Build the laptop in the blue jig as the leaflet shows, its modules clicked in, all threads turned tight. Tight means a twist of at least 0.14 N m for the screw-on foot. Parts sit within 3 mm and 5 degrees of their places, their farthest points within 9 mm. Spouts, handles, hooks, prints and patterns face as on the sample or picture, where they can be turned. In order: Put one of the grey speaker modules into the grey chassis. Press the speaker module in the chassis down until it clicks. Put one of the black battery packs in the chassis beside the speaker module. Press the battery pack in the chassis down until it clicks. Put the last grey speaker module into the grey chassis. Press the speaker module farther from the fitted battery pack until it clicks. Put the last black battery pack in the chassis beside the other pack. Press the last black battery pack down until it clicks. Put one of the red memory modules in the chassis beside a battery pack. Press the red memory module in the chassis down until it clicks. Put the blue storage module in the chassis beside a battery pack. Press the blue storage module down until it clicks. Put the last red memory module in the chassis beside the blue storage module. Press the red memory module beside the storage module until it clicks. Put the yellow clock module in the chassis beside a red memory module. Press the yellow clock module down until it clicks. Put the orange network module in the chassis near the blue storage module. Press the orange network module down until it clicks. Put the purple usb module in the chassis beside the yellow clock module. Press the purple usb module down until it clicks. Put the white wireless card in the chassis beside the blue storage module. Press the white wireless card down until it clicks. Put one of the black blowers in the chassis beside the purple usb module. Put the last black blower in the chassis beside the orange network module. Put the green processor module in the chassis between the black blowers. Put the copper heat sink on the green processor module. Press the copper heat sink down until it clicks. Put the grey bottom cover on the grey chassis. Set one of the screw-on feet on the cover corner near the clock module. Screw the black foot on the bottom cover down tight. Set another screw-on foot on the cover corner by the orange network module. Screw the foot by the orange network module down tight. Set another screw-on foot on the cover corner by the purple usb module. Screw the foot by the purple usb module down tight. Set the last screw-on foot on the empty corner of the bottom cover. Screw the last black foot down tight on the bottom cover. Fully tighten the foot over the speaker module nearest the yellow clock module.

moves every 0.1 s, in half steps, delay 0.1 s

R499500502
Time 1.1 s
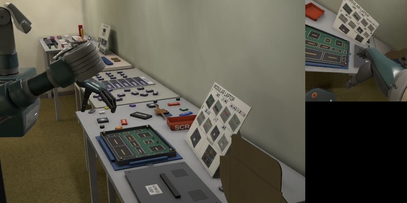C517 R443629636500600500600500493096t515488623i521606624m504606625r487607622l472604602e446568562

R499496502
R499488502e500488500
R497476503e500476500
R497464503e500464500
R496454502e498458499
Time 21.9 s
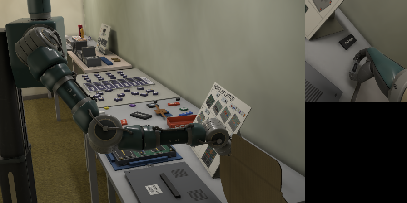C517 R561668559503600493588500547045t515516624i524576625m507576625r490541557l478542551e457618533

R413488576500508500500
R413496579500508500500
R413498579502508501500
R413500579500506503500
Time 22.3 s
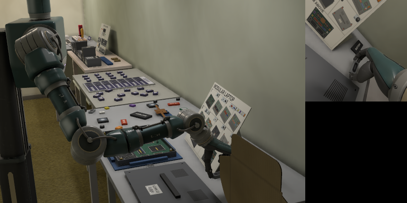C517 R543666574503600493591500542045t515516624i524576625m507576625r490542556l478542551e445625532

R412500578499506502500
R413500579500506500500
R413498579500508500500
R413500579500508500500
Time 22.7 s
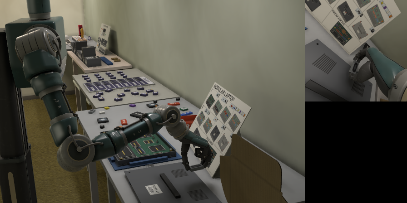C517 R526666590503600493593500538045t515516624i524576625m507576625r490542556l478542551e435632537

R412500581499506502500
R413500579499506502500
R413500579
R413500579500502500500
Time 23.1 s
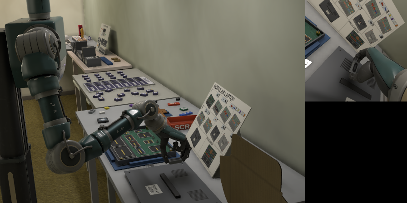C517 R508666605502600493594500533045t515516624i524576625m507576625r490542556l478542551e426638545

R413500579
R413500579
R413500579e469512539
R413500579e485506529
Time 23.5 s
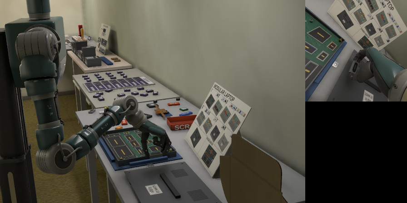C517 R491666621502600493595500533045t515516624i524576625m507576625r490542556l478542551e417641554

R416504576e482506532
R425510568e473508537
R436516557e470506535
R458520536
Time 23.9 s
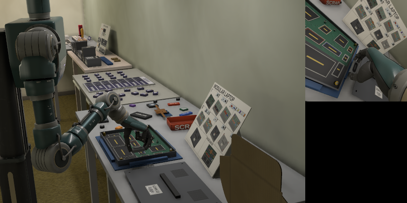C517 R475668635502600493595500533045t515516624i524576625m507576625r490542556l478542551e412642561

R478522518
R493516505
hold
hold
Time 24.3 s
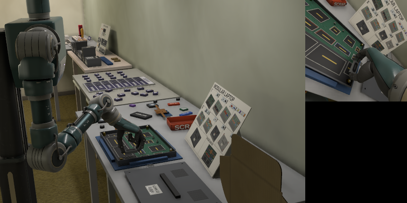C517 R471671638502600493594500533045t515516624i524576625m507576625r490542556l478542551e410642561

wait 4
R500500503
hold
hold
hold
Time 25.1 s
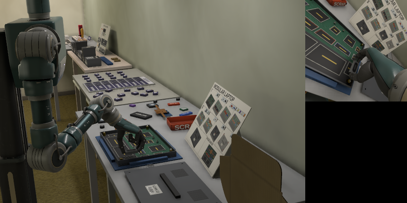C517 R471671638502600493594500533045t515516624i524576625m507576625r490542556l478542551e411642562

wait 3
R499510502
R497522503
R496528502
R496526505500498500500
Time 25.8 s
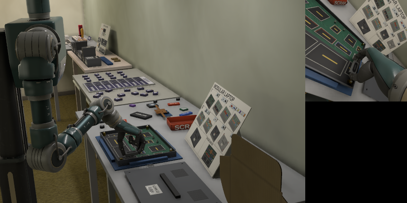C517 R471675638502600493594500533045t515516624i524576625m507576625r490542556l478542551e410642561

R497520503
R497514503
R499508502
R499506502t500507499i499497500m500496499r500501500
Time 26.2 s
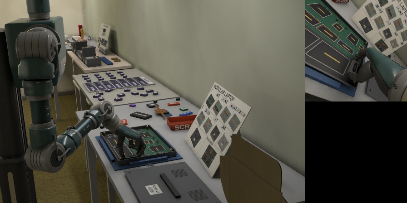C517 R471678639502600493594500534045t516516624i524576625m507576625r490542556l478542551e410642561

Rt500502500i500499500m500499500
R499506502t500499500i500501500m500501500r500499500
Rt500499500i500502500m500502500r500499500
R499504502t500498500m500502500
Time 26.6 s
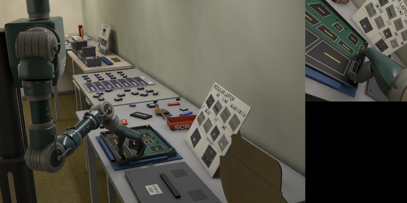C517 R471678639502600494594500534047t515514624i524576625m507577625r490542556l478542551e410642561

Rt500498500i500504500m500503500
Rt500497500i501505500m500503500
Ri501506500m500503500
Ri501506500
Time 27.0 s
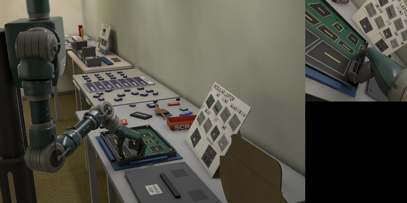C517 R471678639502600494594500534053t515512624i524578625m507580625r490542556l478542551e409642560

hold
Ri500504501
Ri500504501
R499500502
R500494500
R500486500i500502500
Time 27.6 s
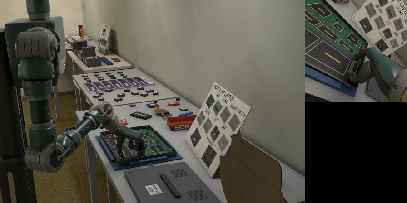C517 R470678639502600493594500534056t515511624i524584626m507581625r490542556l478542551e409642560

R500482503i500499500
R502482504t500501500i500497500m500501500r500500503l501498502
R515486504504500495500r500499504l500499503
R529488505510500490500i499498500r500499508l500499504
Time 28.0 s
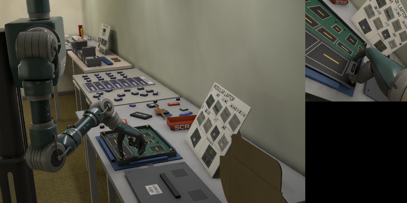C517 R472674639503600494594499534055t515511624i524582626m507581625r490541559l479541553e410642561

R538492507514500489500l500499503
R537498509513500490500l501497504
R523504506508500493500r500500502l501498503
R509510502r500500502
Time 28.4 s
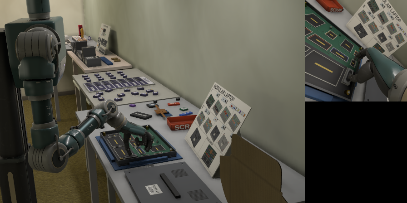C517 R479674640509600502594491533055t515512624i523581626m507582625r490540565l479539557e412642560

R499514502501500498500l500500502e503498493
R497520500
R497526500
R497534500
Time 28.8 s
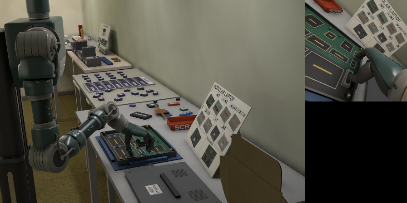C517 R479675641509599504594490533055t514512624i523581626m507582625r490540566l479538559e413642559

R498536499
Rt502501501
R498536496
Rt503501501
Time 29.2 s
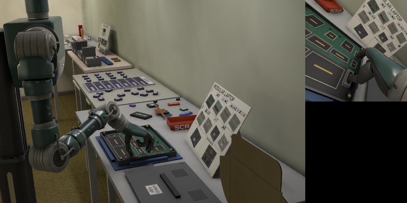C517 R479675641508600504594491533054t513512624i523581626m507582625r490540566l479539559e414642560

R498536496
Rt504500502
hold
R498532496t505500502
R498524496
R498514496t505500501
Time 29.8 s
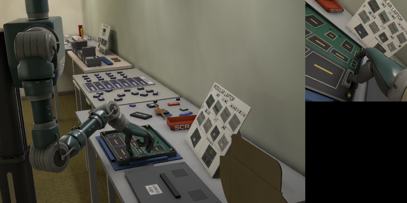C517 R479675641507600503594492534054t513513624i523581626m507582625r490540566l479539559e414642560

R500502497
R498490499499498494500t504493501i500506500m500506500
R497478500501492496500t503491500
R496466492503482497500t499493499
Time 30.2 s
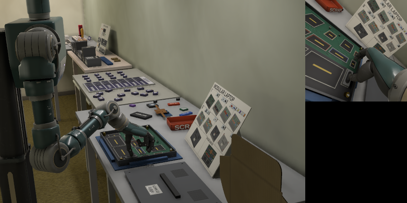C517 R479673641509600503593491534060t518509626i523584626m507584625r490540566l479539559e414642559

R498458478501468498500t497498499
R500462469501464498500
R500476472500472500500
R498490483500486500500
